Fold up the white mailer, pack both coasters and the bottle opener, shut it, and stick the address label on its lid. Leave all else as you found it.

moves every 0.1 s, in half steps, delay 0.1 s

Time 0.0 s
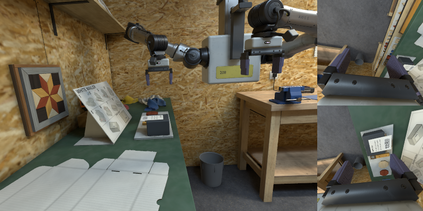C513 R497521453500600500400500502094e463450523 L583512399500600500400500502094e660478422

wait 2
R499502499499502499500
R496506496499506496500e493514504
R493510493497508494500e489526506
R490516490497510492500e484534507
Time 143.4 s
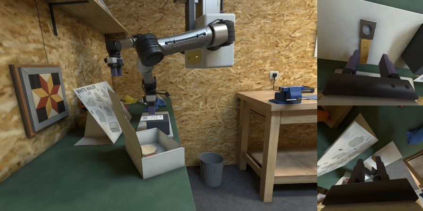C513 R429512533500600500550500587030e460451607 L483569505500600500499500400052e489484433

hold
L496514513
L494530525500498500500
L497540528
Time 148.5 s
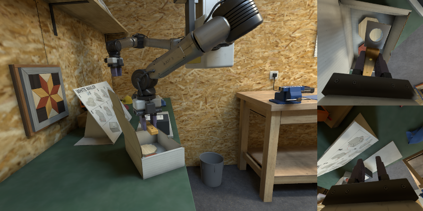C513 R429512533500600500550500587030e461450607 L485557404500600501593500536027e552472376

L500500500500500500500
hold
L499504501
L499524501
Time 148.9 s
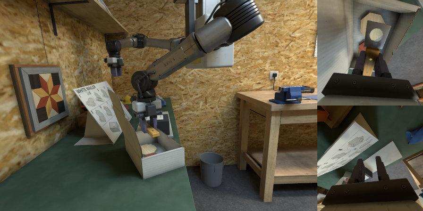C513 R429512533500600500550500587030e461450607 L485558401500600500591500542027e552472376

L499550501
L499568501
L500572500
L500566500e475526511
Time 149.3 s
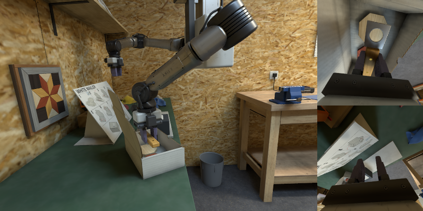C513 R429512533500600500550500587030e461450607 L485567401501600500591499542027e548476378

L500556500e479520510
L500540500e483518508
L501528499e489512506
L500514500
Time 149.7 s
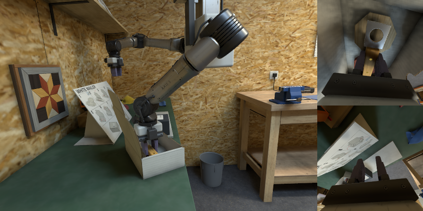C513 R429512533500600500550500587030e460450607 L485580401500600500591500542027e544481380

hold
hold
hold
R501492490 L500500500500500500513
R504484479 L500496500
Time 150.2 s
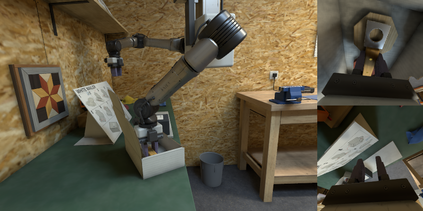C513 R429512533500600500550500587030e460450607 L485581401500600500591500542027e543482380

R507478467 L500470500
R508474460 L500436500
R511470455 L500404500
R510470456 L496386501
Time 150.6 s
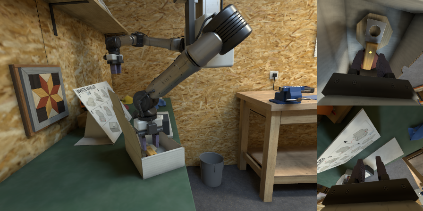C513 R430507526500600500550500587030e460448602 L485572401500600500591500542040e546479379

R507476465 L483382517e521452490
R506482475 L466386534e496456499
R503490486 L452392545e473464507
L445398552e459464513
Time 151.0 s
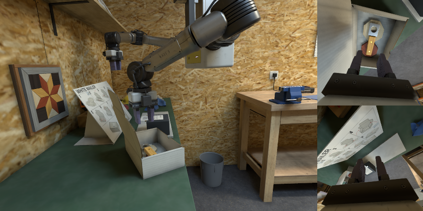C513 R432503519500600500550500587030e459446596 L481550405500600500591500542040e550470377

L443400554e452460517
L443400554e448460521
L445400552e448458524
L446402551e446456528
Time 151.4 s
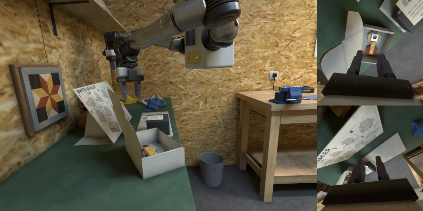C513 R432502519500600500550500587030e459446595 L468525417500600500591500541040e540462380

L453418544
L466438534
L482466518
L494488506
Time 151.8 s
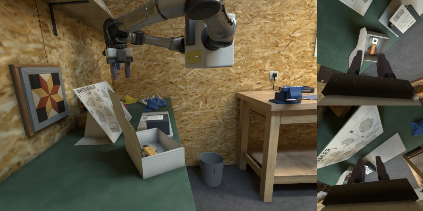C513 R432502519500600500550500587030e459446595 L459509426500600500591500541040e530454386

hold
hold
hold
B501500508
B503499523
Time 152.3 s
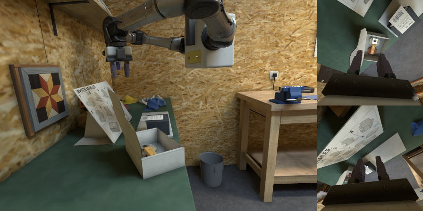C513 R432502519500600500550500587030e459446595 L459509426500600500591500542040e530453386

B505499540
B507498553
B508497563
B508497569
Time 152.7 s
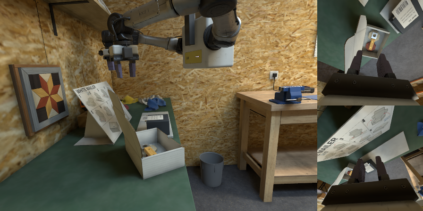C513 R432502507500600500542500591030e450446583 L466509417500600500587500549040e543453383

B508497570
B507497566
B506497558
B505497547
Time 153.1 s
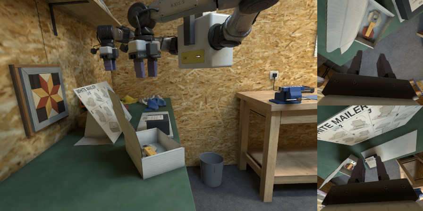C513 R435502479500600500523500597030e438446557 L487509398500600500575500566040e569453380

B504497533
B502499516
hold
hold
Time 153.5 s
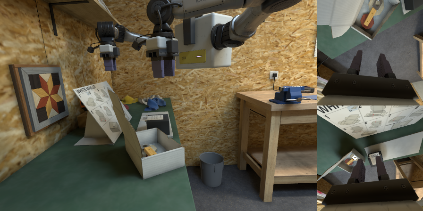C513 R440502463500600500510500599030e433446544 L502509389500600500566500575040e583453381

hold
hold
hold
R500502500 L500502500
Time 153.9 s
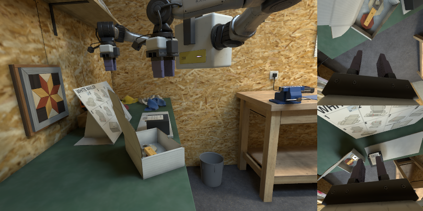C513 R440502463500600500511500599030e433446544 L501509389500600500567500575040e582453381

R500508500e500508500 L500508500e500508500
R500518500e500518500 L500518500e500518500
R500530500e500530500 L500530500e500530500
R500540500e500538500 L500540500e500540500
